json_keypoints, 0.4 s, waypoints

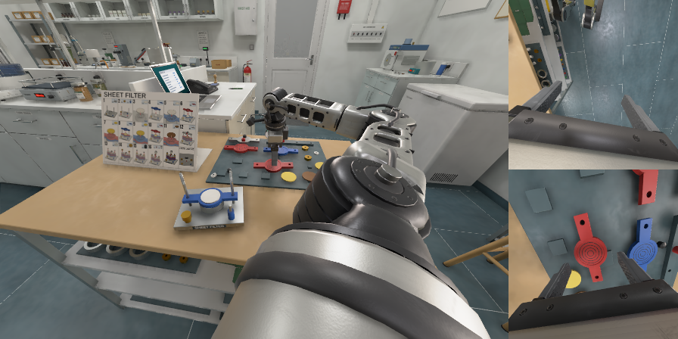R 278 -611 872, 1 -15 -99, 41 -90 14, 86. L 407 224 1171, 0 0 -100, 0 100 0, 110. Base. Head -62 36. Camera 81 -77 1211, 38 -71 -59, -88 -47 0
{"right": {"points": [276.2, -592.9, 990.9, 255.9, -563.2, 864.8, 299.1, -658.4, 879.7]}, "left": {"points": [406.8, 224.1, 1291.0, 406.5, 288.8, 1170.9, 406.8, 158.8, 1171.2]}, "base": [0.0, 0.0, 0.000], "head": [-1.082, 0.629]}

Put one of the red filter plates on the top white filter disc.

{"right": {"points": [276.9, -592.9, 946.2, 256.7, -564.5, 819.8, 300.1, -659.5, 835.7]}, "left": {"points": [406.3, 224.2, 1291.3, 406.1, 288.9, 1171.2, 406.3, 158.9, 1171.5]}}
